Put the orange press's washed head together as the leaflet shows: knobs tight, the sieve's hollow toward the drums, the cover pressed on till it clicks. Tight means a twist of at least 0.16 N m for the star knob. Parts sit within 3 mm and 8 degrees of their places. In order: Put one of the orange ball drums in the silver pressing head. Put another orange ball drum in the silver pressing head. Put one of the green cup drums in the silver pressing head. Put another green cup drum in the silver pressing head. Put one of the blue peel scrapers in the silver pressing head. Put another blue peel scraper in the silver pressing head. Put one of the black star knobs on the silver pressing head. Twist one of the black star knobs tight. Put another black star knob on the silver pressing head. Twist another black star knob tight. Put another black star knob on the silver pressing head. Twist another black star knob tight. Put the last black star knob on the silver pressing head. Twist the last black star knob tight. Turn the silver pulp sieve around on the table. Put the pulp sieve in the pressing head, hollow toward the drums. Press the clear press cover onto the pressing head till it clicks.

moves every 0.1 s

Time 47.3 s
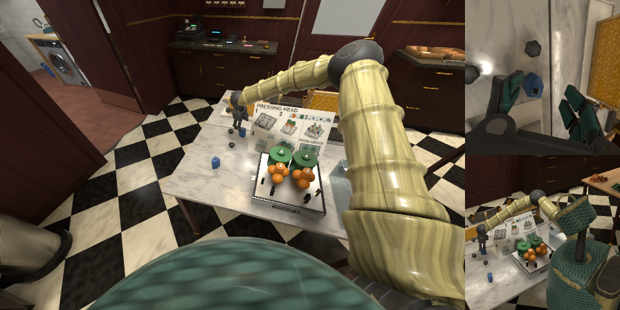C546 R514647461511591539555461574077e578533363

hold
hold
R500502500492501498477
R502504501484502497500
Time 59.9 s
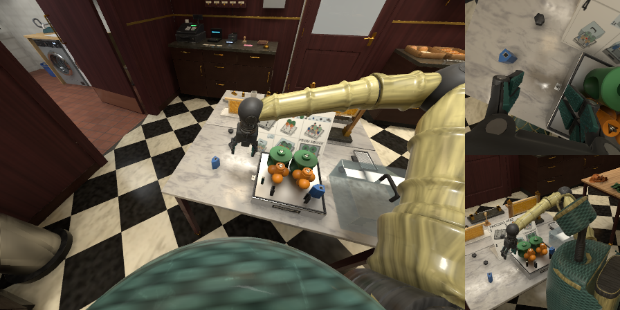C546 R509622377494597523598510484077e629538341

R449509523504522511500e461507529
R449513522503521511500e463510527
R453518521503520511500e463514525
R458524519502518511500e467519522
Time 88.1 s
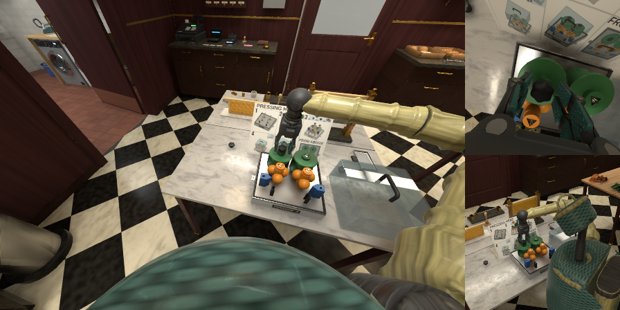C546 R559625383500600500598500481050e658561317

R499500500500451500500
R499500500500451500500e499502501
R500499500500451500500
R500499500500451500500
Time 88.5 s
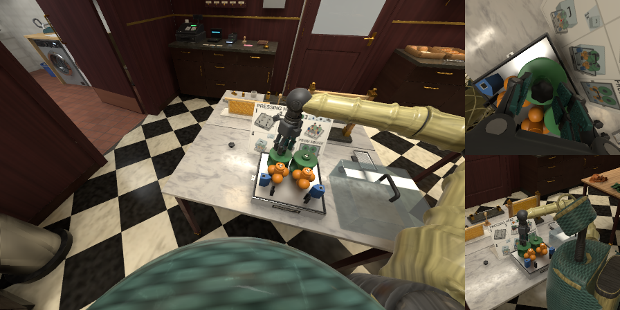C546 R559625383500600500585500553050e658562317

R499499500500450500500e499502501
R499500499500450500500
R500500499500451500500
R500499500500451500500
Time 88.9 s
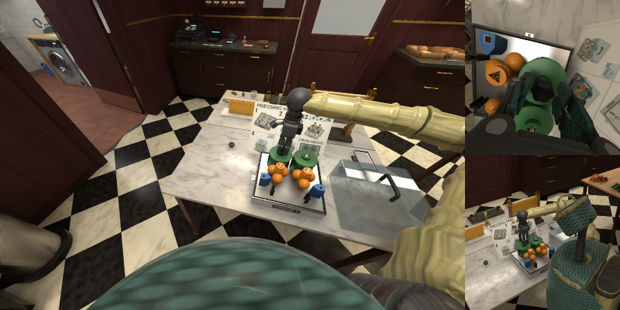C546 R559624383500600500524500597050e658562317

R499500500500451500500e501503500
R499500500500450500500
R500500500500450500500
R500500500500451500500e500501500
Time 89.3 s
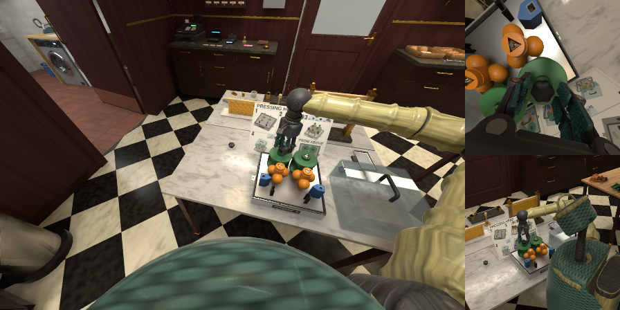C546 R559625383500600500450500587050e658563317

R499499499500451500500
R499500499500451500500e499503501
R499500500501451500500
R500500500501451500500
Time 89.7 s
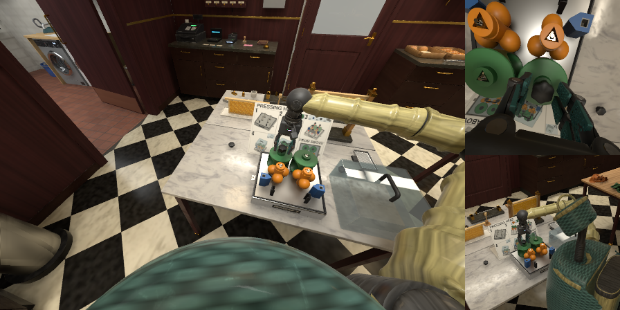C546 R559625383500600500404499529050e659563317

R500499500500450499500e501501500
R499499500500451499500
R499500500500451500500
R499500499500453500500e500503500
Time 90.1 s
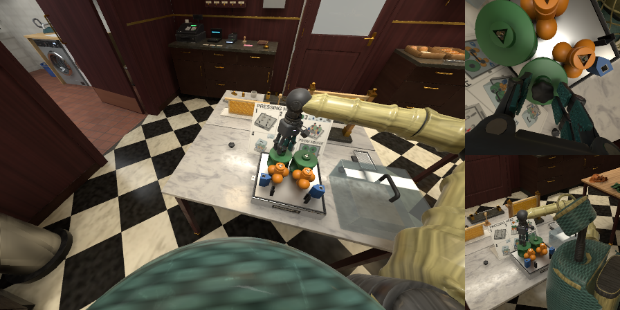C546 R559625383500600500410500455050e659563317

R500499499500466500500
R500499500500483500460
R499500500500494500460
R499500500500498500460
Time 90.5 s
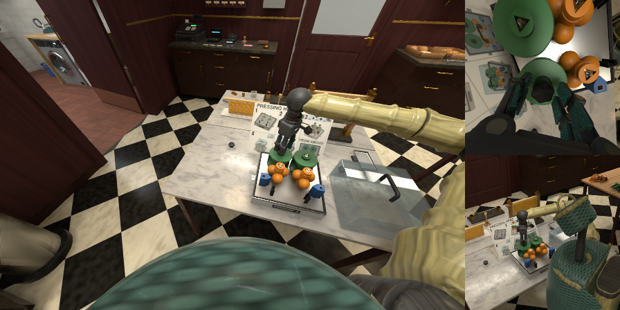C546 R559625383500600500424500435050e659564317

hold
hold
hold
R500500500500501499464
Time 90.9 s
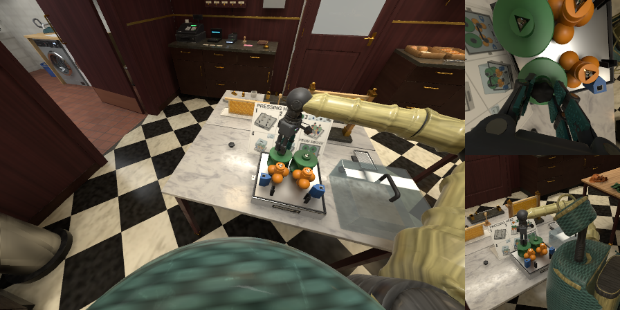C546 R559625383500600500424500435035e659564317

hold
R500500500500501500500
R500500500500512500500
R500500500500527500500
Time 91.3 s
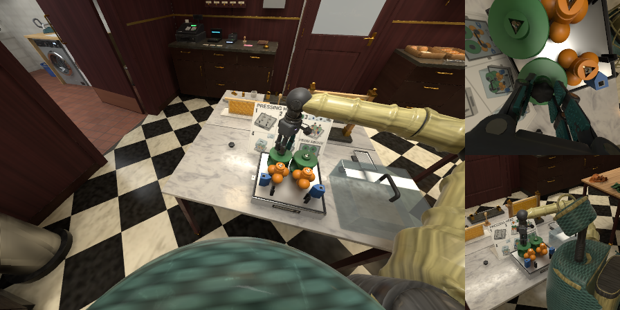C546 R559625383500600500416500446035e659564317

R500500500500539500500
R500500500500546500500e500501500
R500500500500549500500
R500500500500550500500
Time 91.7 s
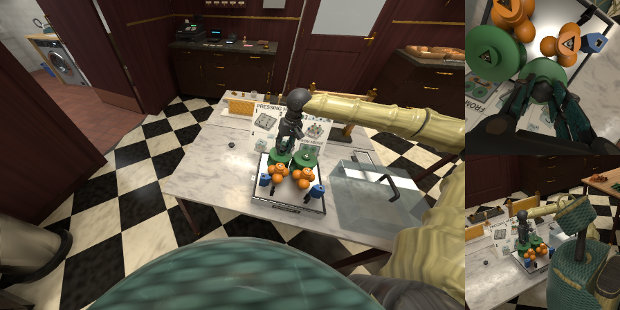C546 R559625383500600500401500513035e659564317

R500500500500550499500e499500501
R500500500500550499500
R500500500500550500500
R500500500500550500500e500499500
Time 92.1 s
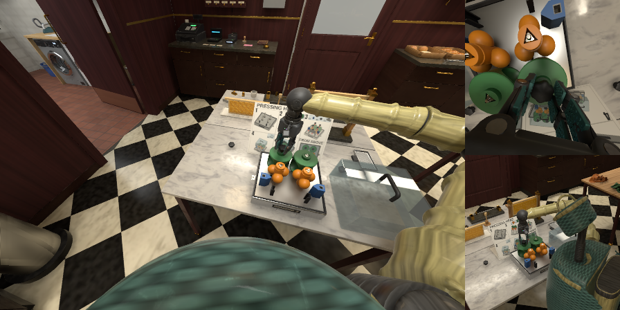C546 R559624383500600500438500578035e659562317

R500500500500550500500
R500500500500550500500
R500500500500550500500e500500500
R500499500500550500500
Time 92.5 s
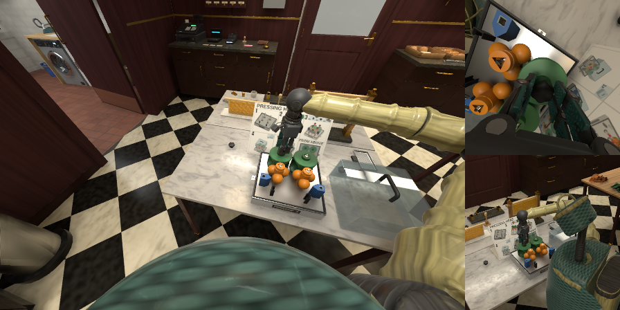C546 R559625383500600500509500600035e659563317

R500499500500550500500
R500499500500550500500e500501500
R500499500500550500500
R500499500500550500500
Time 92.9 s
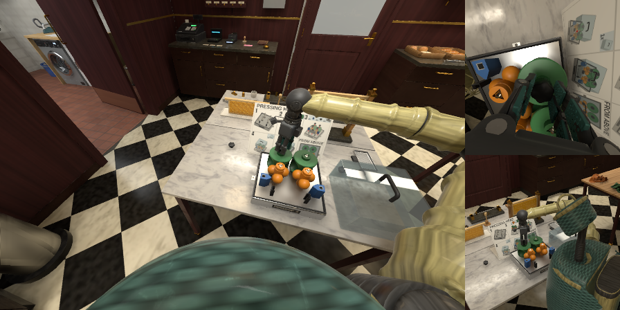C546 R559625383500600500576500565035e658562317

R500499500500550500500
R500499500500550500500e500500500
R500499500500550500500
R500499500500550500500
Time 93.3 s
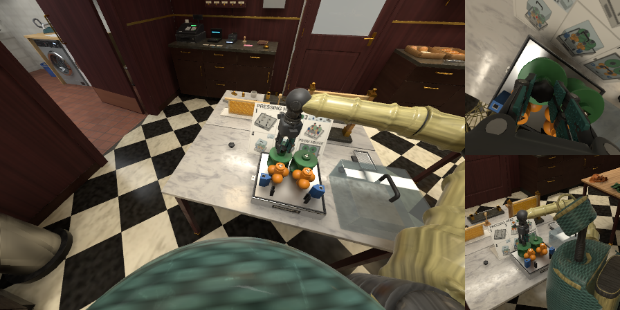C546 R559625383500600500600500494035e658562317

R500499500500550500500e501499499
R500499500500550500500
R500499500500550500500
R500499500500550500500e501499499
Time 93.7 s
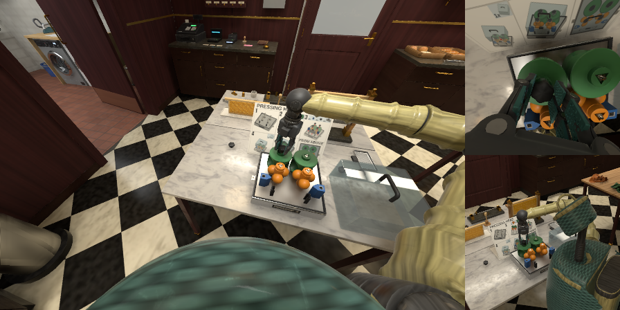C546 R559625383500600500567500426035e658561317

R500499500500548500500
R500499500500545500500
R500499500500531500500
hold
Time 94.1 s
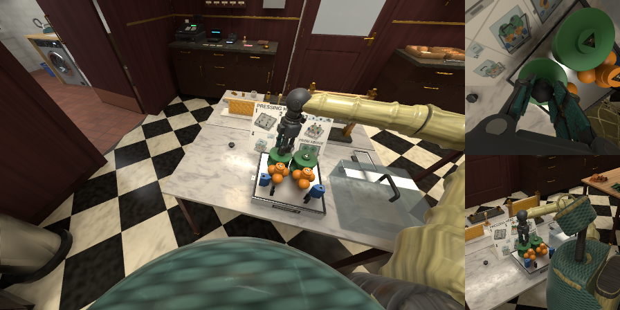C546 R559625383500600500519500402035e658560317

R500499500500502500500
hold
R500499500500500500514
hold
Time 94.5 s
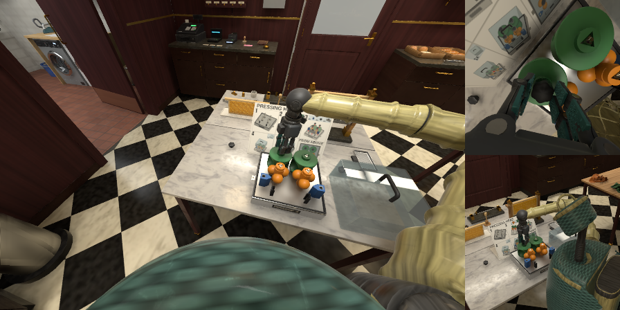C546 R559625383500600500518500402048e658560317

hold
hold
R499500499500499500500
R499500499500486500500e502504499
R499500500501467500500
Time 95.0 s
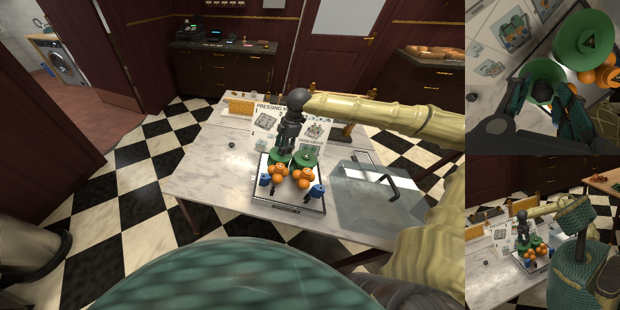C546 R559625383500600500527500404049e658561317

R499501500500455500500
R500500500500451500500
R500499500500451500500e500503500
R499499499500451500500
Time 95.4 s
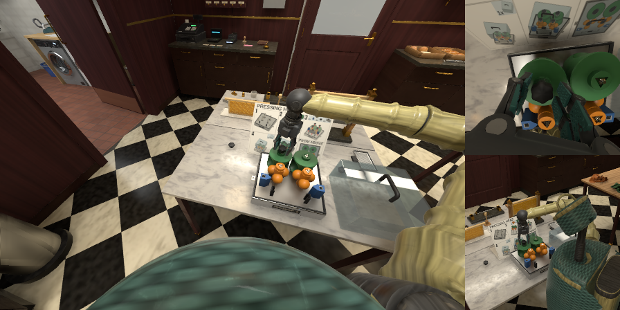C546 R559625383500600500583500445049e658561317

R499500500500450500500
R499500500500450500500e499502501
R499499500500451500500
R500499500500450500500
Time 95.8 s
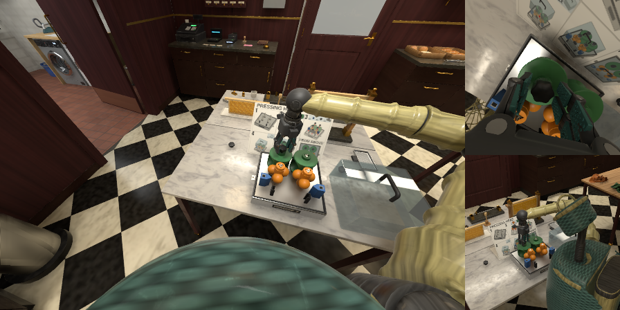C546 R559625383500600500598500517049e658561317

R500499500500450500500e502503499
R499500499500451500500
R499500499500451500500
R500500500500450500500
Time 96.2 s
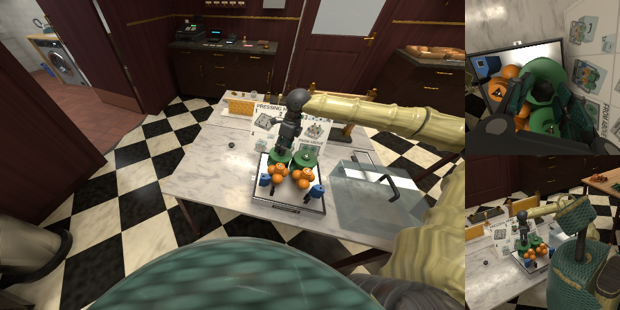C546 R559625383500600500559500581049e658562317

R500500500500450500500e500503500
R499500500500451500500
R499500500500451500500
R500499500500451500500
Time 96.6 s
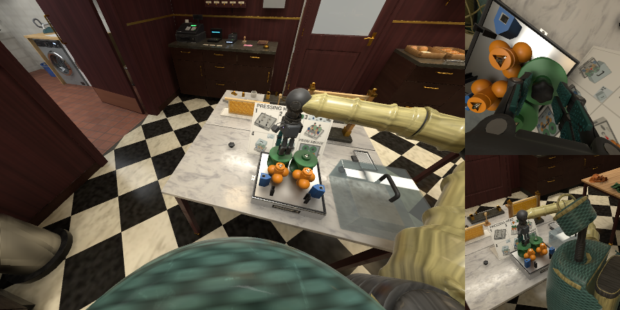C546 R559625383500600500486500599049e658562317

R500499499500451500500e501502499
R499499499500451500500
R499500500500451500500
R499500500500451500500e499503501
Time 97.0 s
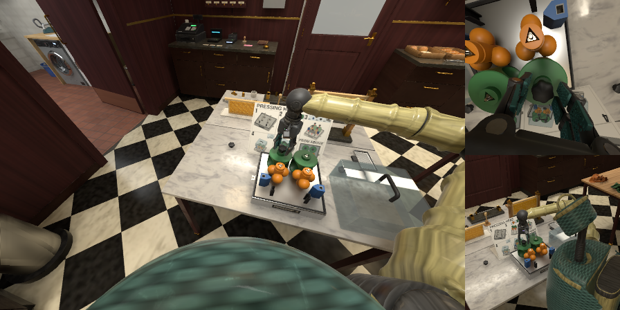C546 R559625383500600500422500563049e658563317

R500500500500450500500
R500500500500450500500
R500499500500451500500
R499499499500451500500e499502501
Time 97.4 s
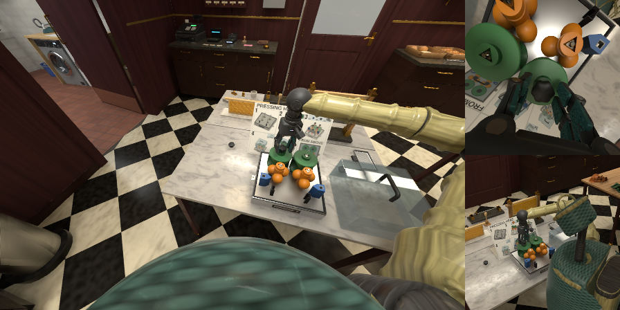C546 R559625383500600500400500492049e658563317

R499500499500450500500
R500500500501458500500
R500499500501475500500
R499499500500489499460
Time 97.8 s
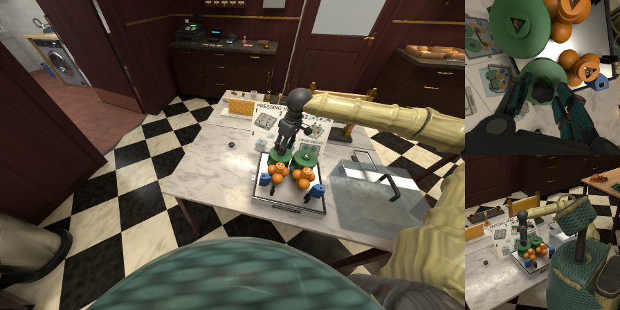C546 R559625383500600500422500437049e659563317

R499500500500496499460
R499500500500499500460
R500500500500501500490
R500500500500507500490
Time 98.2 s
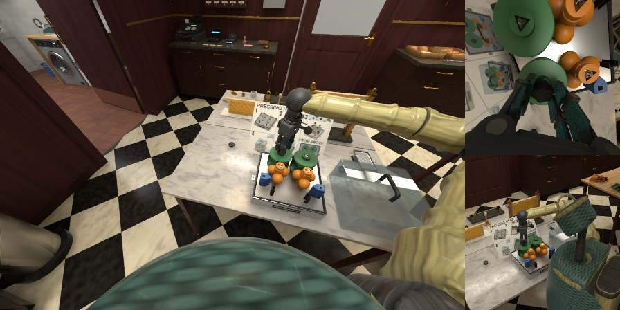C546 R559625383500600500424500435035e658563317

R500500500500520500490e500502500
R500500500500533500500
R500500500500543500500
R500500500500548500500e499501501
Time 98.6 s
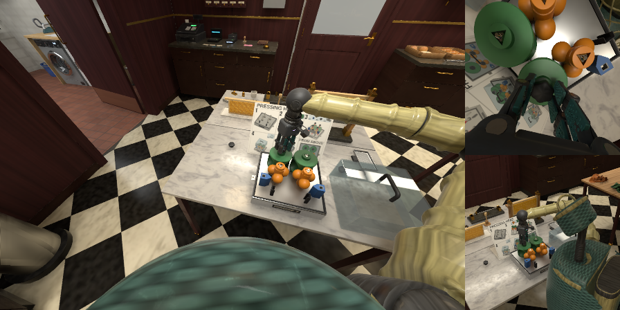C546 R559625383500600500403500475035e658563317

R500500500500550500500
R500500500500550500500
R500500500500550500500e501499499
R500500500500550500500
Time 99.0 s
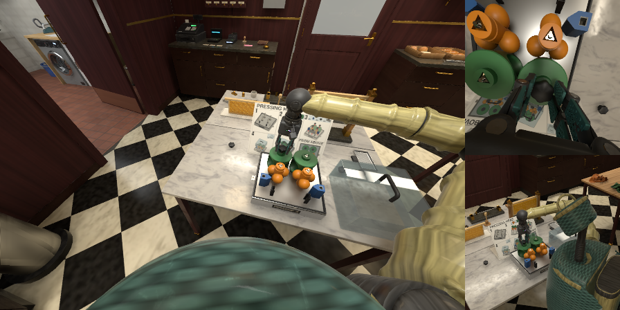C546 R559625383500600500413500549035e659563317

R500500500500550500500e500501500
R500500500500550500500
R500500500500550500500
R500500500501550500500e502500498
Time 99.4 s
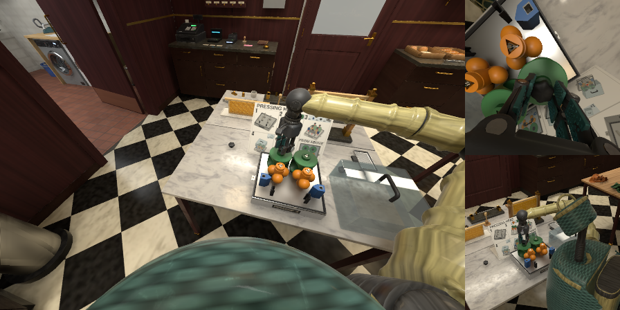C546 R559625383500600500472500596035e658562317

R500500500501550500500
R500500500500550500500
R500500500500550500500e501500499
R500500500501550500500
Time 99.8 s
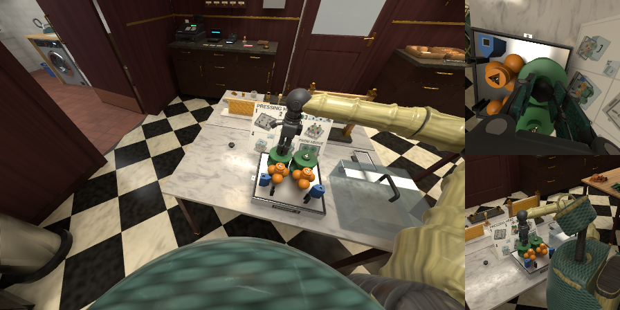C546 R559625383500600500546500589035e659563317

R500499500500550500500
R500499500500550500500e501499499
R500499500500550499500
R500499500500550499500
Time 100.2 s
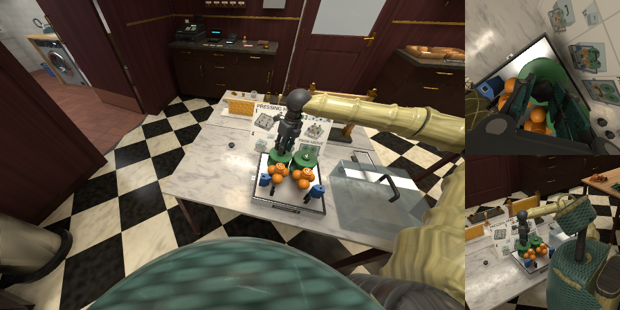C546 R559626383500600500595500532035e658562317

R500499500500550500500e499499500
R500499500500550500500
R500499500500549499500
R500499500500549499500e501500500
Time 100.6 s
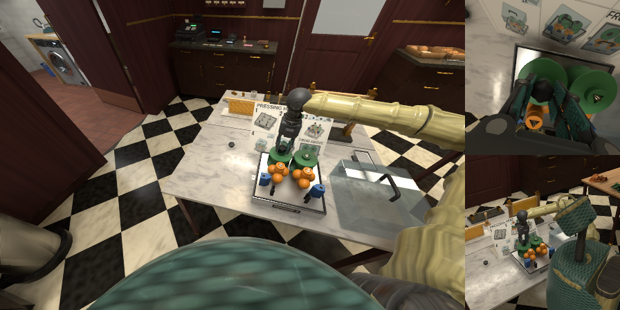C546 R559625383500600500590500457035e658560317

R500499500500550500500
R500499500500549500500
R500499500500547499500
R500499500500540499500e499499501
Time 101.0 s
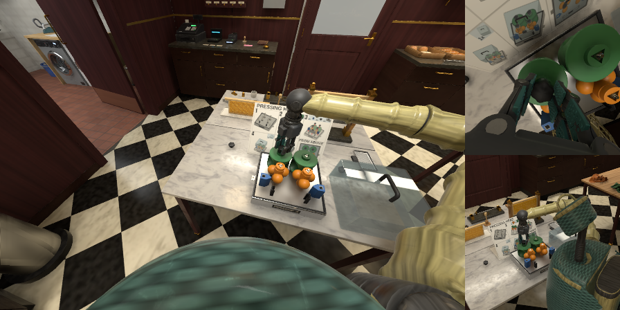C546 R559625383500600500537500407035e658560317

R500499500500522500500
R500499500500506500500
hold
hold
